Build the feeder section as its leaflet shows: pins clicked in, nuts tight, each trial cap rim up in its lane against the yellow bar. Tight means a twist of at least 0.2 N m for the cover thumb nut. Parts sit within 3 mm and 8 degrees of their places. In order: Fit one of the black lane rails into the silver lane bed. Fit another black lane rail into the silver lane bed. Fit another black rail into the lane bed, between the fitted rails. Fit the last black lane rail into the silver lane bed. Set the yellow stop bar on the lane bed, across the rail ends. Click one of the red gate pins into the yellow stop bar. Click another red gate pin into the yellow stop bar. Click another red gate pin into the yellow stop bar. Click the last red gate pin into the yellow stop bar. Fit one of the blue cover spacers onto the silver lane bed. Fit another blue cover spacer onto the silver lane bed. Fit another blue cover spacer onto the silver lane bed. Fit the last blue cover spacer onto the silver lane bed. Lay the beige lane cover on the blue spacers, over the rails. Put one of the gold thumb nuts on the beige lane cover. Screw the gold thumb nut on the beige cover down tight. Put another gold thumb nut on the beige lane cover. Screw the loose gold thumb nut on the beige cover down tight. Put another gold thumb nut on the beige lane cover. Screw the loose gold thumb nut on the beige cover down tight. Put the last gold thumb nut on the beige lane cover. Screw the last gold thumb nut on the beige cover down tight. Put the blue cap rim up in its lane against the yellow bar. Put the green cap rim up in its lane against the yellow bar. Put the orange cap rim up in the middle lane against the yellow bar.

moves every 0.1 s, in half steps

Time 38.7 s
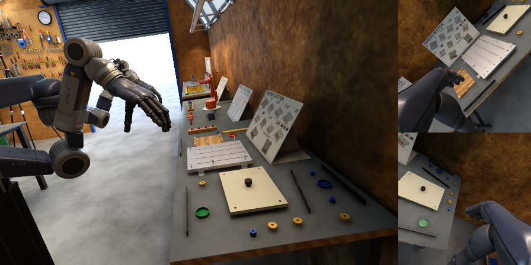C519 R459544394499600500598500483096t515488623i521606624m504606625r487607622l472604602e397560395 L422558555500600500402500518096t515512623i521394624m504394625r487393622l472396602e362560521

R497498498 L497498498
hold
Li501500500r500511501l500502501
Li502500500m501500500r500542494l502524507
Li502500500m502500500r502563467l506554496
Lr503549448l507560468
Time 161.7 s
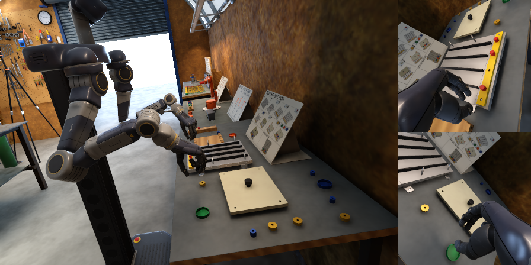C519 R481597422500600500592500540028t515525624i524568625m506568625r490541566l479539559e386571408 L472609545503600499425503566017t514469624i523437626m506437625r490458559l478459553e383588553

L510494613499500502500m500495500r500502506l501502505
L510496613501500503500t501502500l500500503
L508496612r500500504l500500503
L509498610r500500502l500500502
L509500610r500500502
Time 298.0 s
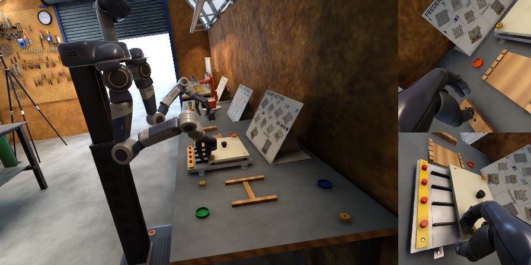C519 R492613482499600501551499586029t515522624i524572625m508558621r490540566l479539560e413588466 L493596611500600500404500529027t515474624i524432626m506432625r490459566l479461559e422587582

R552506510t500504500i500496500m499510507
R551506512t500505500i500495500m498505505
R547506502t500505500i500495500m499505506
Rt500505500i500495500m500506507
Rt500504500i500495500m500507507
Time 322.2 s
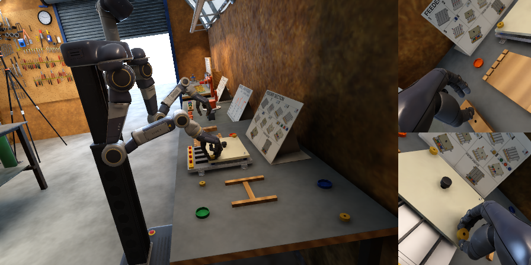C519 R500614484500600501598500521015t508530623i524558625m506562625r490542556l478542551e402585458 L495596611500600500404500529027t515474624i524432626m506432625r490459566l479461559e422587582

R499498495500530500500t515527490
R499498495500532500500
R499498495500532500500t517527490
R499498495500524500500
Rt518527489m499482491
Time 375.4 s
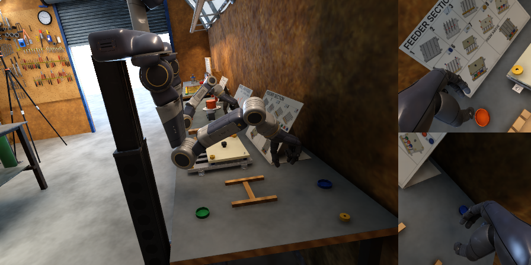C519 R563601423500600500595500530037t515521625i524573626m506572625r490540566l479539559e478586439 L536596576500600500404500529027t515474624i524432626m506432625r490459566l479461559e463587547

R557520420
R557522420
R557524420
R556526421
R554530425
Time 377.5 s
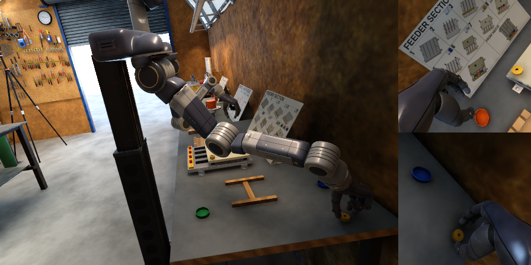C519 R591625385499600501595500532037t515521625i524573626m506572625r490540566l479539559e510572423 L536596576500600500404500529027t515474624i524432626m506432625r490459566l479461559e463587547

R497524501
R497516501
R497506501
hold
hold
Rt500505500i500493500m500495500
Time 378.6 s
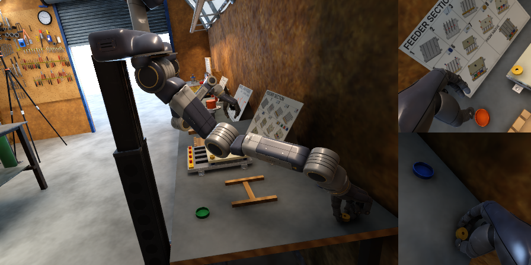C519 R591628385500600501595500532020t515528625i525562626m506564626r490540566l479539559e509572423 L536596576500600500404500529027t515474624i524432626m506432625r490459566l479461559e463587547

Rt500500499i499498499m500495500
R498500499t501504499i499495499m500499500
Rt501509498i499494499m500498499r500500499l500500499
Rt502514497i499492498m500497498r500500497l501500497
hold
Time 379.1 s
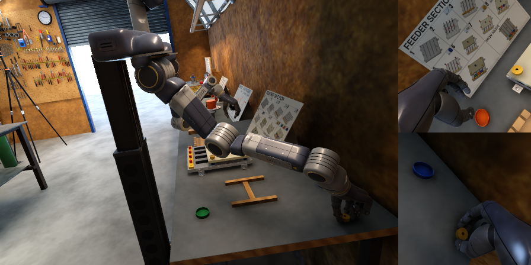C519 R591628385500600501595500532018t514528625i525561626m506562625r490540564l479539557e509572423 L536596576500600500404500529027t515474624i524432626m506432625r490459566l479461559e463587547

Rr500500497l501501497
Rr500500497
Rl500500498
Rr500501497l500500498
R497488505500498500500e504498509
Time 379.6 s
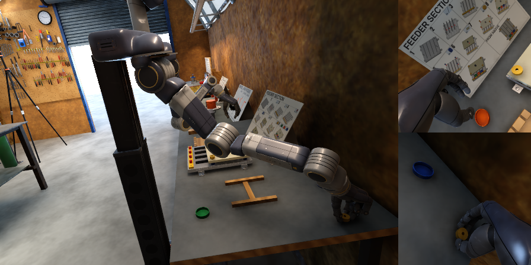C519 R591628385500600501595500532018t514528625i525561626m506562625r490540559l479540554e509572423 L536596576500600500404500529027t515474624i524432626m506432625r490459566l479461559e463587547

R493470512500496500500r500501497l500501498e504500514
R483456529500490500500
R465454556500480500500
R452460578500474500500m500496498r500501499l500501498
R447466590500474500500
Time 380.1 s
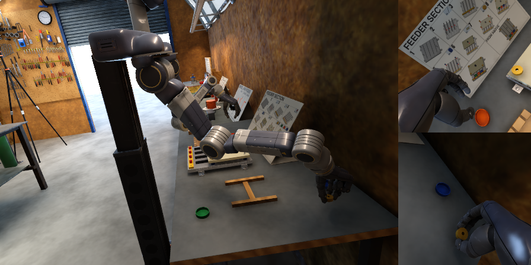C519 R583617399500600500589500546018t514528625i525561626m506562625r490541557l478542551e504576430 L536596576500600500404500529027t515474624i524432626m506432625r490459566l479461559e463587547

R447472594500472500500
R447478594502470501500r500501499
R444480595502470501500
R444482595502472501500
R444484595502472501500
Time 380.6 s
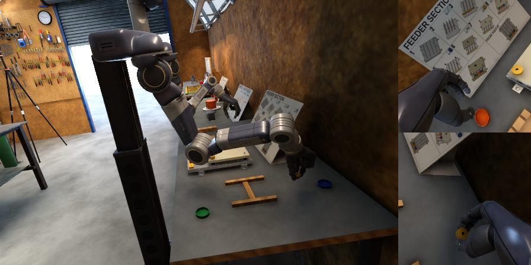C519 R569612425500600500573500568018t514528625i525561626m506562625r490542556l478542550e489583437 L536596576500600500404500529027t515474624i524432626m506432625r490459566l479461559e463587547

R444484595502472501500
R444486595502472501500
R444488595502472501500
R445488593502470501500
R445488593502470501500
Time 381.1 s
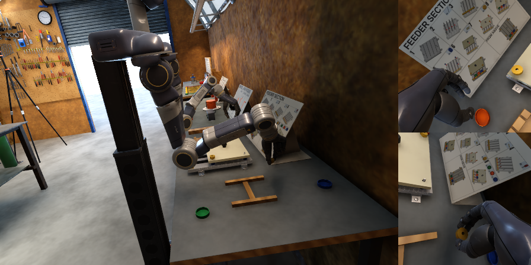C519 R555608451500600500552500585018t514528625i525561626m506562625r490542556l478542550e476587438 L536596576500600500404500529027t515474624i524432626m506432625r490459566l479461559e463587547

R446490596502472501500
R444492595502472501500
R447494590500474500500
R451496583500476500500
R456498571502478501500
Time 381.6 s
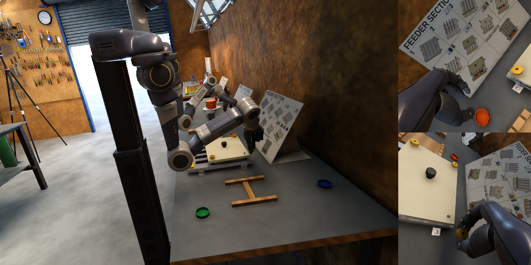C519 R541607476500600499529501596018t514528625i525561626m506562625r490542556l478542550e470588437 L536596576500600500404500529027t515474624i524432626m506432625r490459566l479461559e463587547

R464500558502482501500
R472502544502486501500
R480506530503490499500
R488506516501494498500
hold
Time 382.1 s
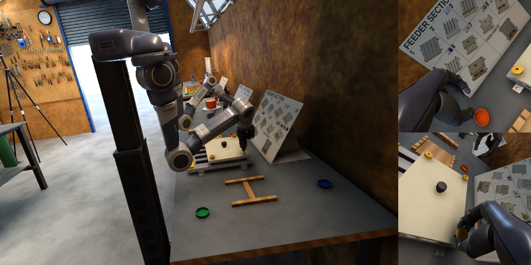C519 R536608486500600500519500598018t514528625i525561626m506562625r490542556l478542550e468588437 L536596576500600500404500529027t515474624i524432626m506432625r490459566l479461559e463587547

R498500499
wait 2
R501500498500500504500
R503502499500500507500
R504502500499500509500e513496517
R504504500500500507500
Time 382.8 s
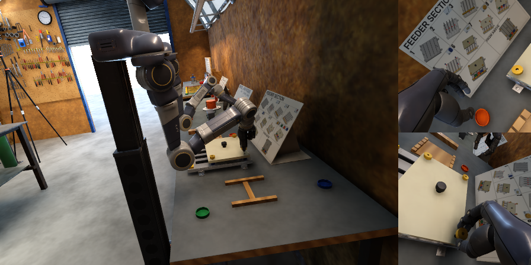C519 R537608486495600500520501598018t514528625i525561626m506562625r490542556l478542550e471588439 L536596576500600500404500529027t515474624i524432626m506432625r490459566l479461559e463587547

R499508502
R498512499
R497512498t503512497i498492497m500497499r499501500
R497512498500500500500
R498510499
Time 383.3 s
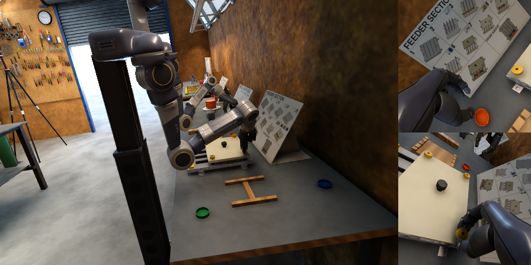C519 R537612486494600500519501598018t515528625i525561626m506562625r490543556l478542550e470588439 L536596576500600500404500529027t515474624i524432626m506432625r490459566l479461559e463587547

R498510499
R498508499
R498504499500502500500
R498502499500516500500
R498502499500530500500
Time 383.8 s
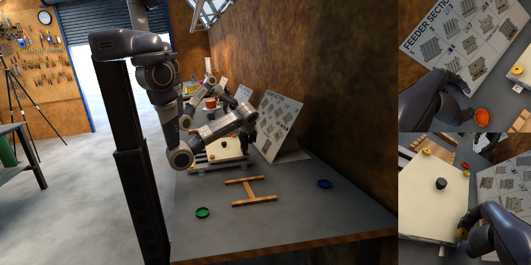C519 R537613486494600501524501597018t515528625i524560626m506562625r489543556l478542550e469588438 L536596576500600500404500529027t515474624i524432626m506432625r490459566l479461559e463587547

R498500499500536500500
R498500499500536500500
R498502499500538500500
R498500499500538500500
R498500499500536500500
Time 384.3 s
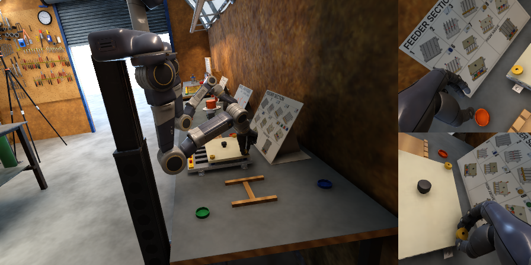C519 R537613486494600502556502583018t515528625i524560626m506562625r489543556l478542550e462588433 L536596576500600500404500529027t515474624i524432626m506432625r490459566l479461559e463587547

R498500499500536500500
R498500499500538500500
R498500499500538500500
R498500499500536500500
R498500499501536498500
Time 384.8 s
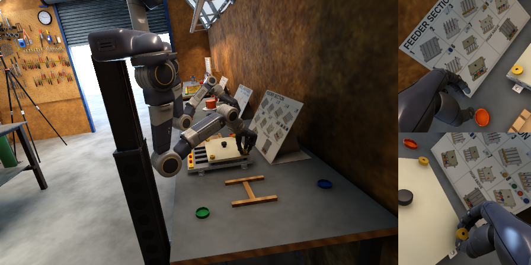C519 R537613486494600504581502559018t514528625i524560626m506562625r489543556l478542550e458588429 L536596576500600500404500529027t515474624i524432626m506432625r490459566l479461559e463587547

R498500499500536500500
R498500499500536500500
R499500497500538500500t503509498i499495499m500498500
R499500497500538500500l501500501
R498500499500536500500r500500501
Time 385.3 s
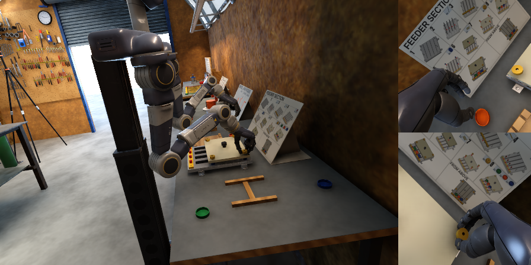C519 R537613486496600506596502528018t515528625i524560626m507563626r489543556l478542551e458588427 L536596576500600500404500529027t515474624i524432626m506432625r490459566l479461559e463587547

R498500499500536500500m499497499
R498500496500536500500
R498500496500534500500
R498500499500522500500
hold
